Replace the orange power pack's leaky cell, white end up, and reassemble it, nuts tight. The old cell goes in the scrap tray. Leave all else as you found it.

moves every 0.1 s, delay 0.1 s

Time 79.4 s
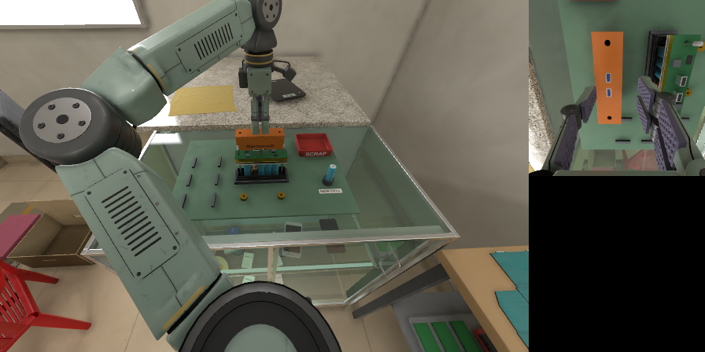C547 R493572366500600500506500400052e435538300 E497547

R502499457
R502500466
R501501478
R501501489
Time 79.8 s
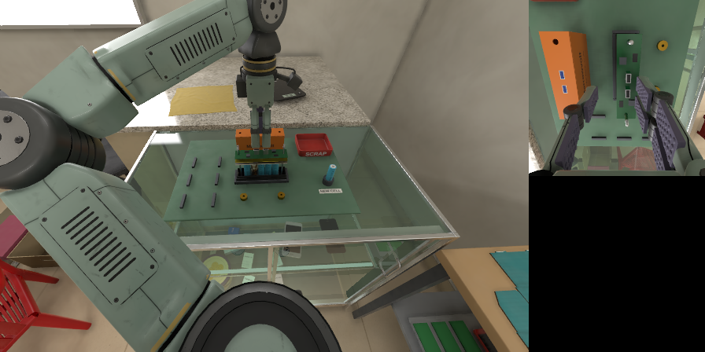C547 R493571352500600501506501400048e430538293 E497547

hold
hold
hold
R500509500
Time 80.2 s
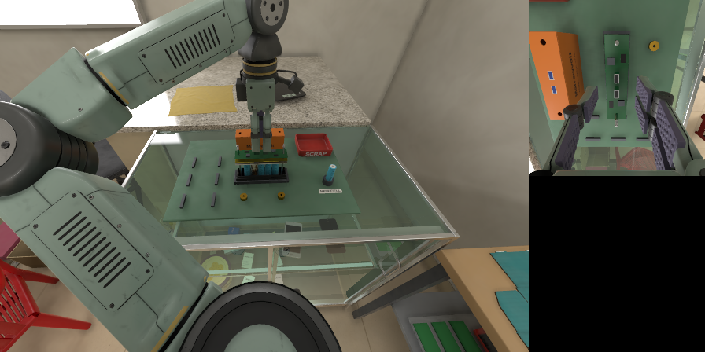C547 R494571349500600500506500400048e429538292 E497547

R500519500
R500526501
R500528501
R500526500
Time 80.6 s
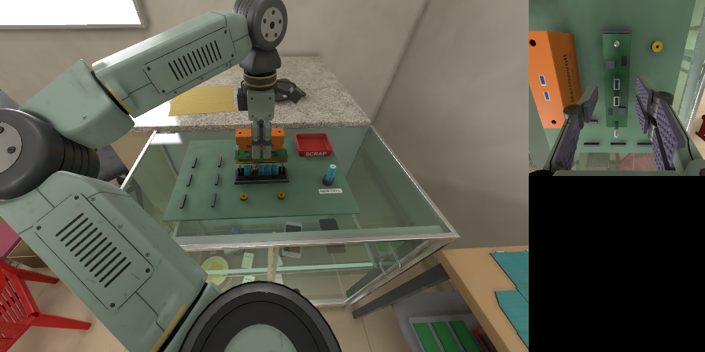C547 R494578349500600500506500400048e428541292 E497547

R499519500
R500511500
hold
hold
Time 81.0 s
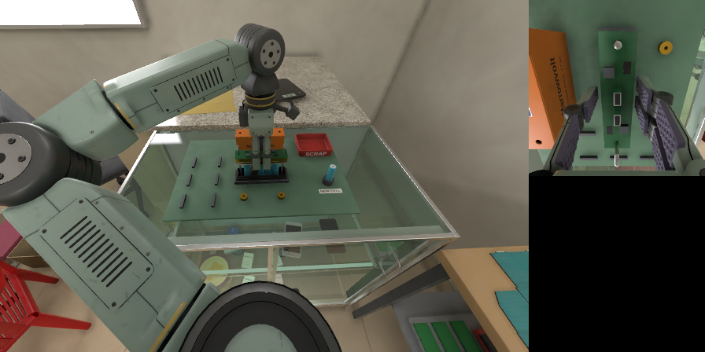C547 R494586349500600500506500400048e426545293 E497547

R500499500500500500482
hold
hold
hold
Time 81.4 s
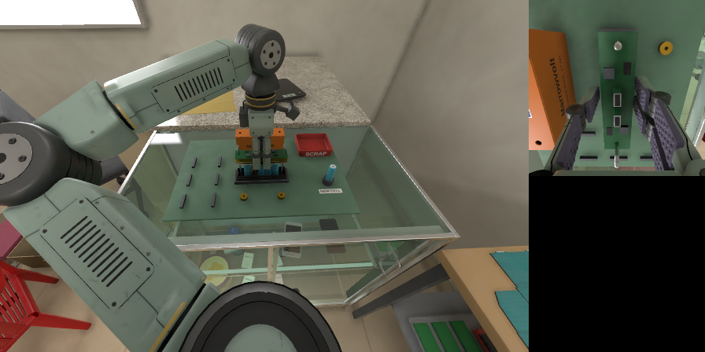C547 R494586349500600500506500400041e426544293 E497547

hold
hold
R500500500500500500495
hold
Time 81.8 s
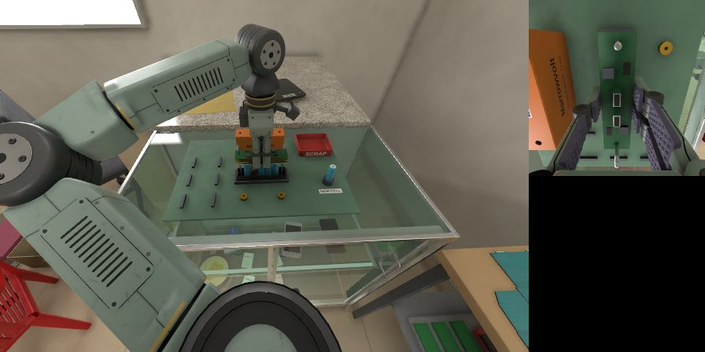C547 R494586349500600500506500400033e426545293 E497547

hold
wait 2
R500491500
R500482500
R500475500
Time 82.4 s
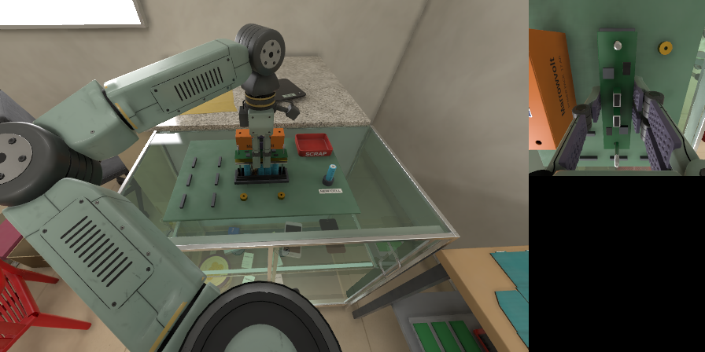C547 R494585349500600500506500400033e426544292 E497547

R500474500
R500474500
R499475499
R493479499
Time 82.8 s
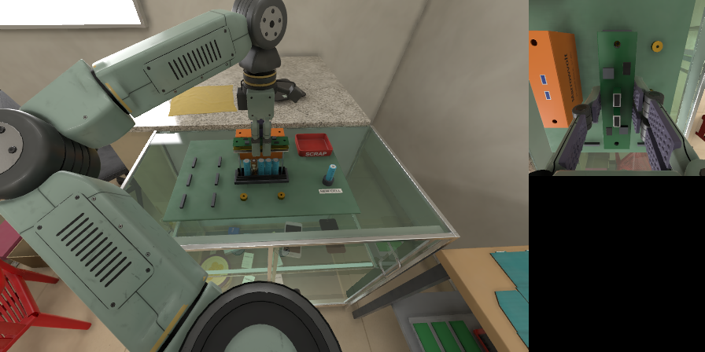C547 R494575349500600500506500400033e428539292 E497547

R485485499
R472491498
R460497497
R452500496e481509475
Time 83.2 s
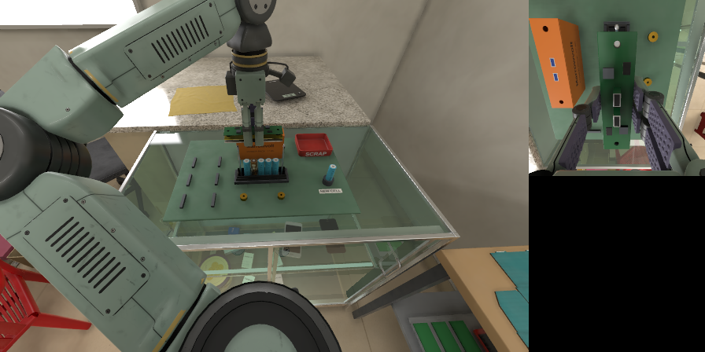C547 R487568348500600500506500400033e427538289 E497547

R451500496
R449500496e485507474
R452502496e489499471
R458513497e490501473
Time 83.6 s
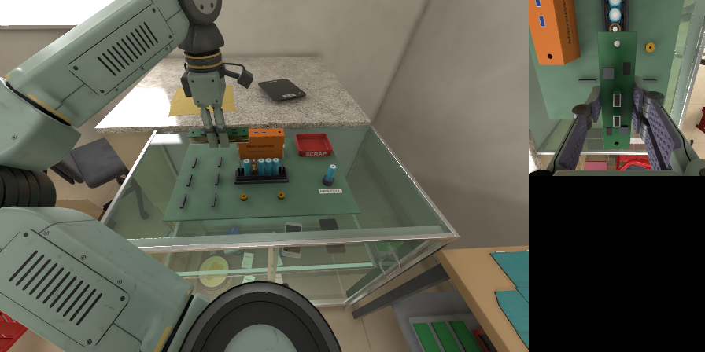C547 R464568346501600500506500400033e418542275 E497547

R466526498e488512480
R481540499e488520488
R494547500
R500547500e493514493
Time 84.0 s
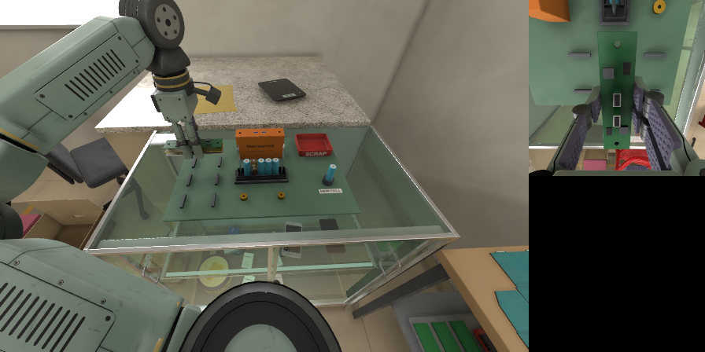C547 R453578345501600500506500400033e415547269 E497547

R501544500e496505491
R500534499e497504493
R500521499e497507497
R500510500e498505499
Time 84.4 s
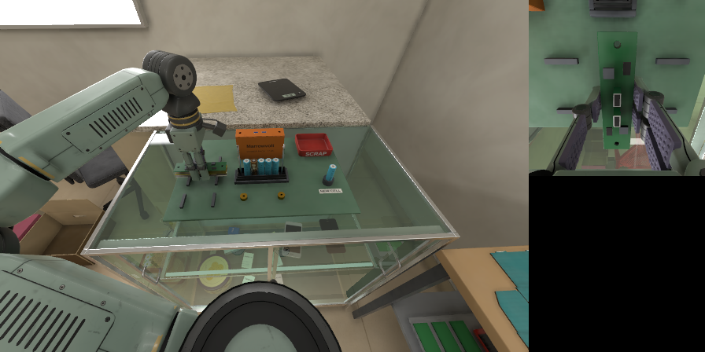C547 R452596345500600500506500400033e412551266 E497547

hold
hold
hold
hold
R500503500
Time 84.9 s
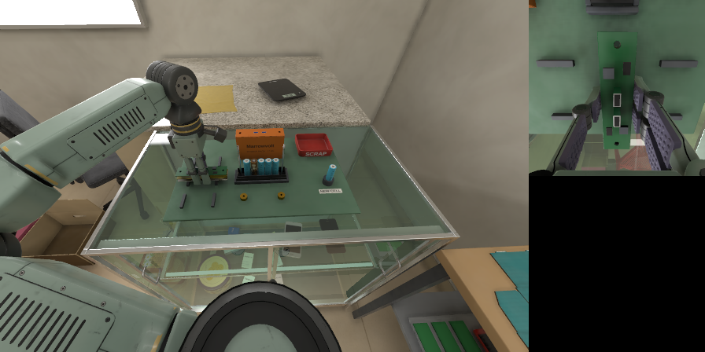C547 R452599345500600500506500400033e412552266 E497547

R500507500
R500506500
R500503500500500500513
hold
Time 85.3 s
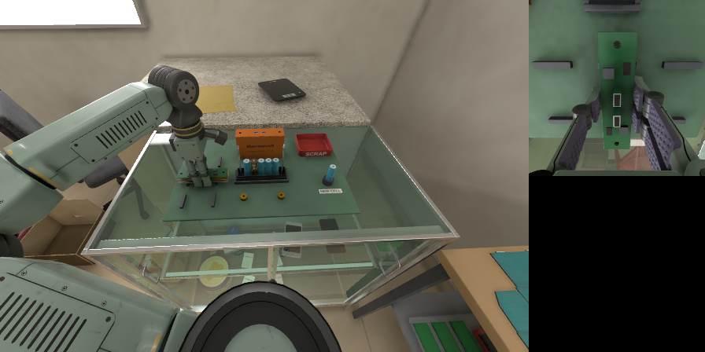C547 R452601345500600500506500400033e412553266 E497547

hold
hold
hold
hold
R500490500
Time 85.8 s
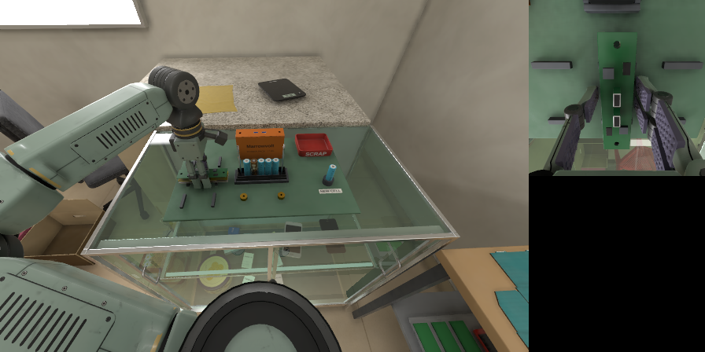C547 R452601345500600500506500400046e411553266 E497547

R500479500
R500466500
R501457500
R502452500
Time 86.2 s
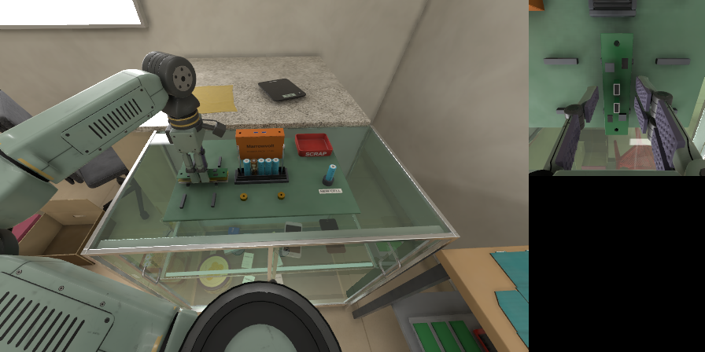C547 R452593345500600500506500400046e413550266 E497547

R505451501
R518457502
R532468503500500500484
R543482504
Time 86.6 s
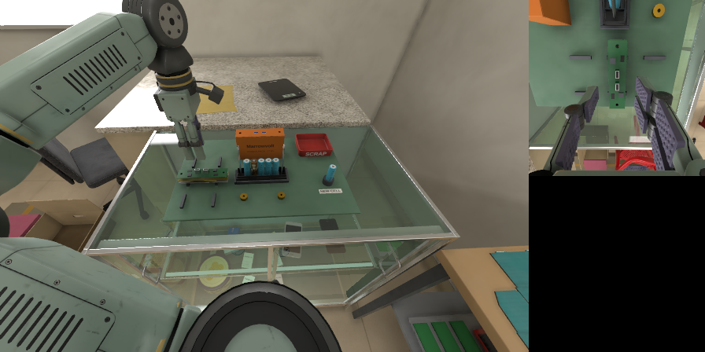C547 R456573346500600500506500400046e417540269 E497547

R549493504
R551500504
R549503504e515499531
R541513503e509509529
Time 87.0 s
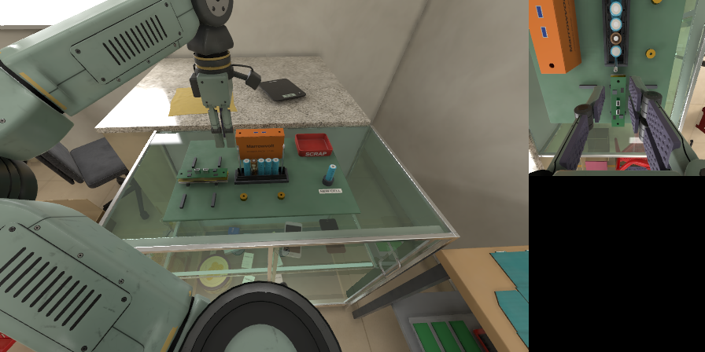C547 R476569348500600500506500400030e424534278 E497547

R529524503e504510519
R515526501
R505521500
R500511500
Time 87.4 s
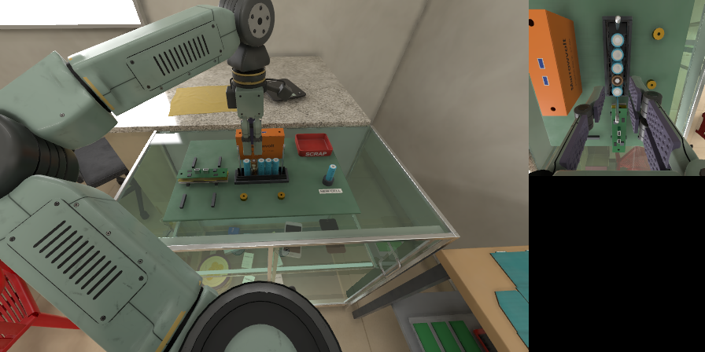C547 R489577349500600500506500400030e427537287 E497547

hold
hold
hold
R500510499501500500500
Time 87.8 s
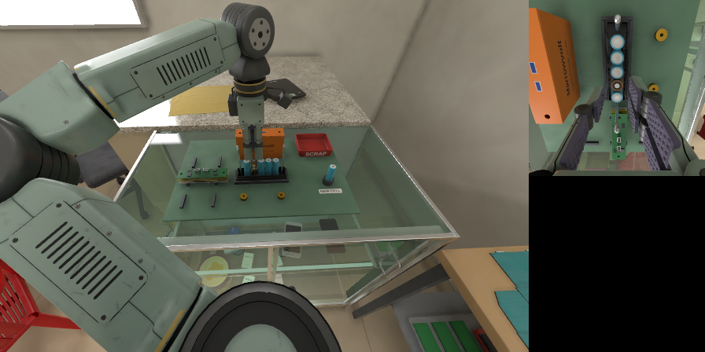C547 R489579349500600500506500400030e426538287 E497547

R500520499502500500500
R499524499
R500521499501500500500
R500513500
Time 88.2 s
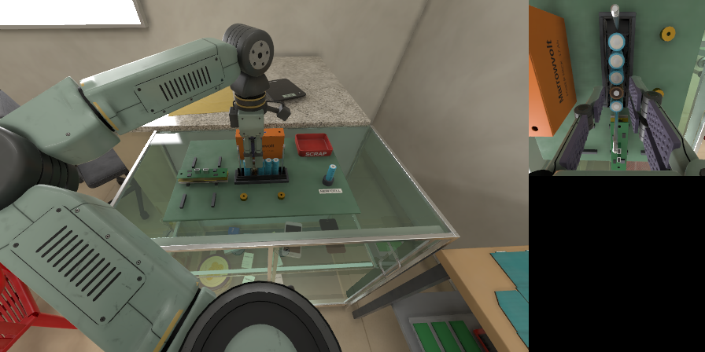C547 R489587348500600502506502400030e424541286 E497547

R500505500
hold
R500499500500500500483
hold
R500500500
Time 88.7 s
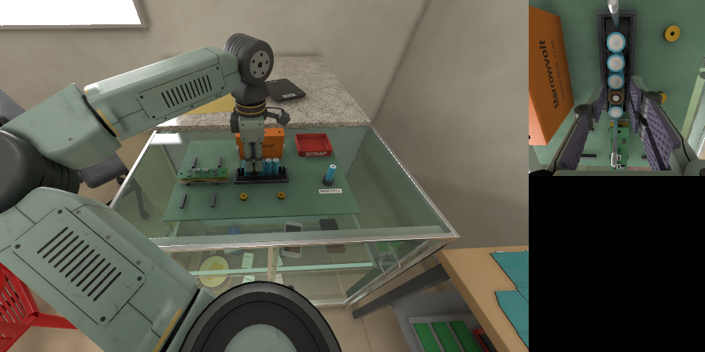C547 R489589348500600502506502400030e423542286 E497547

hold
hold
hold
hold
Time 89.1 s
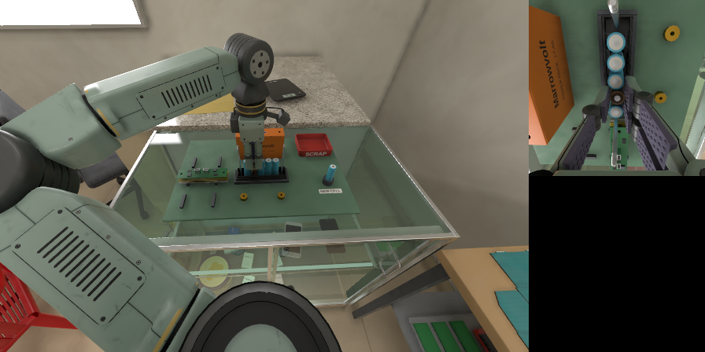C547 R489589348500600502506502400017e423542286 E497547

R500500500500500500496
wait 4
R500493500
R500485500
R500481500
R500479500
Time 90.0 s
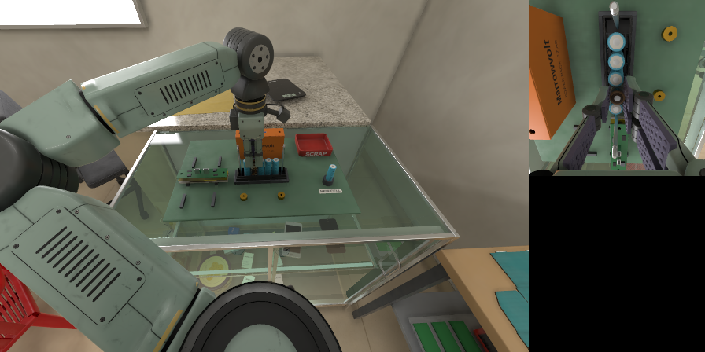C547 R489586348500600502506502400016e424541286 E497547

R500474500
R500468500
R500459500
R502455501
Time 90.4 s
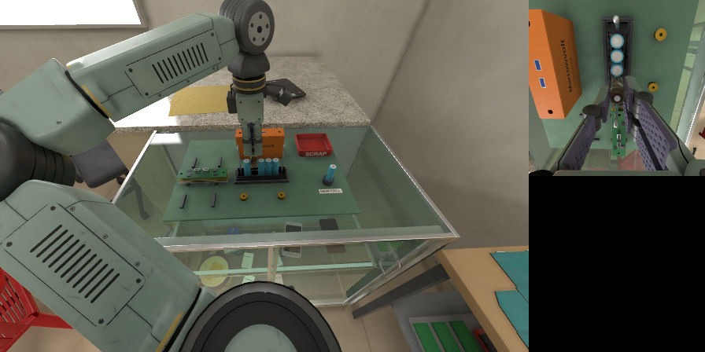C547 R489575348500600502506502400016e426537286 E497547

R510456507
R520464515e525487523
R531480523e529497536
R539494528
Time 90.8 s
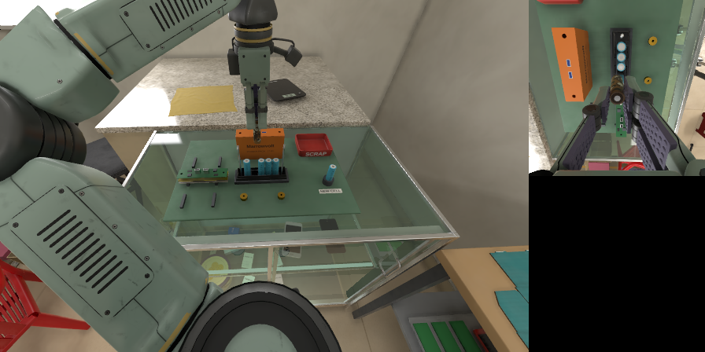C547 R493557352500600502506502400016e434530291 E497547

R542501531499500500500
R542501531
R543501532
R542501531
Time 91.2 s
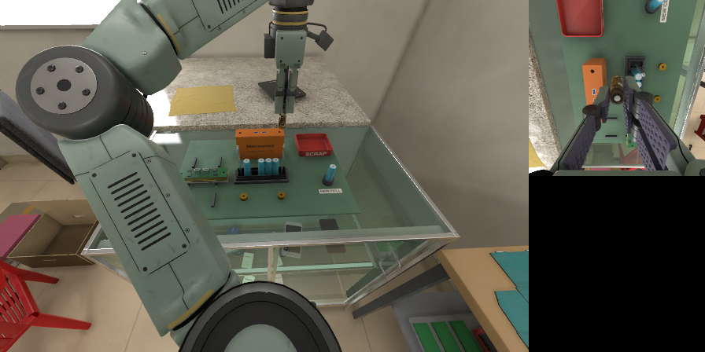C547 R509556364500600500506500400016e449529306 E497547

R542502531500500500500
R541504531
R539513529
R534524525
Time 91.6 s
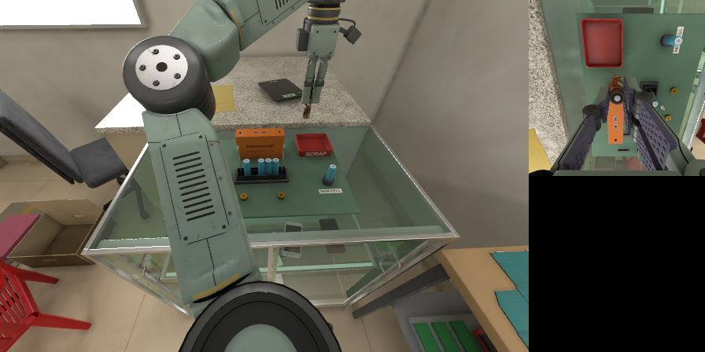C547 R527556377500600499506499400016e469529318 E497547

R523537518
R513547510
R504550504
R501547501
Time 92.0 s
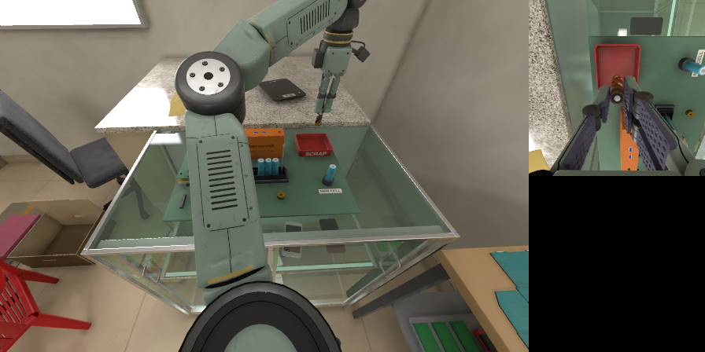C547 R537570385500600500506500400016e476536325 E497547

R500535501
R500525500
R499512500
hold
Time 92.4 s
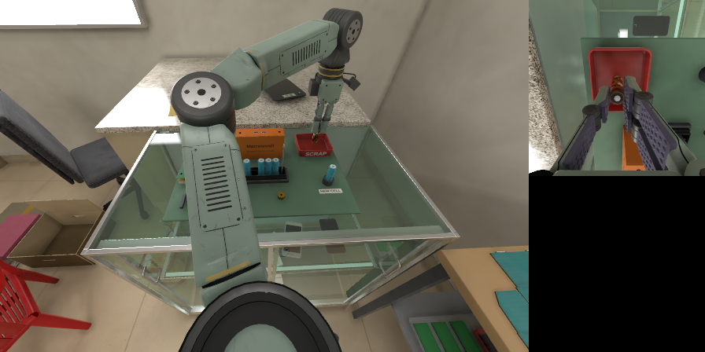C547 R538586385500600500506500400016e471543326 E497547

hold
hold
hold
R500503500
R500506500
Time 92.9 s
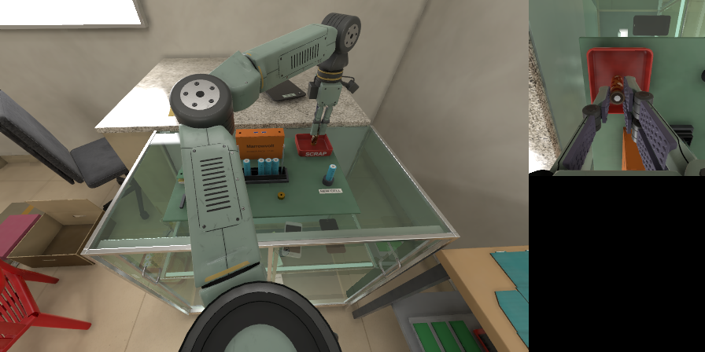C547 R537587385500600500506500400016e471543327 E497547

R500506500
R500503500500500500517
hold
hold
